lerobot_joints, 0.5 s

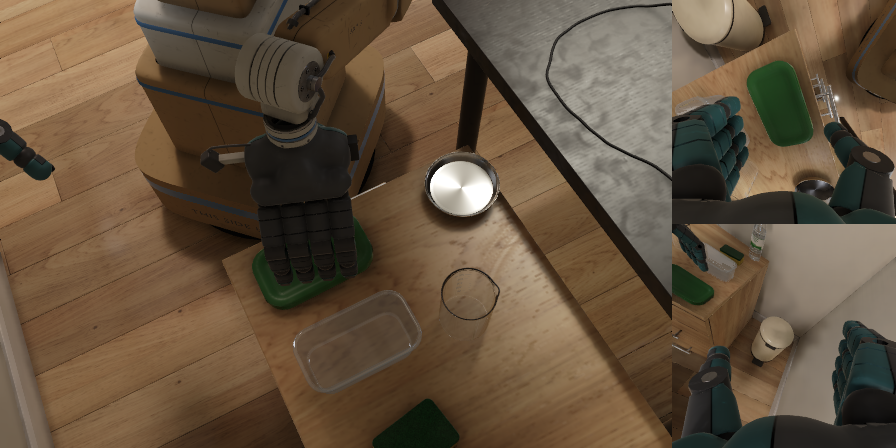R joints 19 -3 104 34 -75 23, 613 -20 236, 56 62 -55, 83 -38 41, 156, tips 0 -96 181, 43 93 184, 14 93 184, -14 93 184, -43 93 184. L joints 9 24 107 20 -103 33, 466 362 90, 16 8 -98, -90 -41 -18, 120, tips 0 74 180, 43 -71 184, 14 -71 184, -14 -71 184, -43 -71 184. Torso joints 435. Camera 831 602 934, -39 -22 -89, -33 94 -9
{"right_j1.pos": 19.4, "right_j2.pos": -3.0, "right_j3.pos": 104.1, "right_j4.pos": 33.7, "right_j5.pos": -75.1, "right_j6.pos": 23.3, "right_grip.pos": 100, "right_thumb_x.pos": 0.0, "right_thumb_y.pos": -95.8, "right_thumb_z.pos": 180.6, "right_index_x.pos": 42.7, "right_index_y.pos": 92.9, "right_index_z.pos": 183.7, "right_middle_x.pos": 14.2, "right_middle_y.pos": 92.9, "right_middle_z.pos": 183.7, "right_ring_x.pos": -14.2, "right_ring_y.pos": 92.9, "right_ring_z.pos": 183.7, "right_little_x.pos": -42.7, "right_little_y.pos": 92.9, "right_little_z.pos": 183.7, "left_j1.pos": 9.0, "left_j2.pos": 23.8, "left_j3.pos": 107.2, "left_j4.pos": 19.6, "left_j5.pos": -102.9, "left_j6.pos": 32.6, "left_grip.pos": 77, "left_thumb_x.pos": 0.0, "left_thumb_y.pos": 74.2, "left_thumb_z.pos": 180.4, "left_index_x.pos": 42.7, "left_index_y.pos": -71.3, "left_index_z.pos": 183.7, "left_middle_x.pos": 14.2, "left_middle_y.pos": -71.3, "left_middle_z.pos": 183.7, "left_ring_x.pos": -14.2, "left_ring_y.pos": -71.3, "left_ring_z.pos": 183.7, "left_little_x.pos": -42.7, "left_little_y.pos": -71.3, "left_little_z.pos": 183.7, "t1.pos": 435.3}

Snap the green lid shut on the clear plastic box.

{"right_j1.pos": 19.3, "right_j2.pos": -3.0, "right_j3.pos": 104.2, "right_j4.pos": 33.7, "right_j5.pos": -75.2, "right_j6.pos": 23.2, "right_grip.pos": 100, "right_thumb_x.pos": 0.0, "right_thumb_y.pos": -95.8, "right_thumb_z.pos": 180.6, "right_index_x.pos": 42.7, "right_index_y.pos": 92.8, "right_index_z.pos": 183.7, "right_middle_x.pos": 14.2, "right_middle_y.pos": 92.8, "right_middle_z.pos": 183.7, "right_ring_x.pos": -14.2, "right_ring_y.pos": 92.8, "right_ring_z.pos": 183.7, "right_little_x.pos": -42.7, "right_little_y.pos": 92.8, "right_little_z.pos": 183.7, "left_j1.pos": 18.9, "left_j2.pos": 22.2, "left_j3.pos": 89.7, "left_j4.pos": 19.9, "left_j5.pos": -107.7, "left_j6.pos": 49.1, "left_grip.pos": 77, "left_thumb_x.pos": 0.0, "left_thumb_y.pos": 74.7, "left_thumb_z.pos": 180.3, "left_index_x.pos": 42.7, "left_index_y.pos": -71.2, "left_index_z.pos": 183.8, "left_middle_x.pos": 14.2, "left_middle_y.pos": -71.2, "left_middle_z.pos": 183.8, "left_ring_x.pos": -14.2, "left_ring_y.pos": -71.2, "left_ring_z.pos": 183.8, "left_little_x.pos": -42.7, "left_little_y.pos": -71.2, "left_little_z.pos": 183.8, "t1.pos": 435.3}
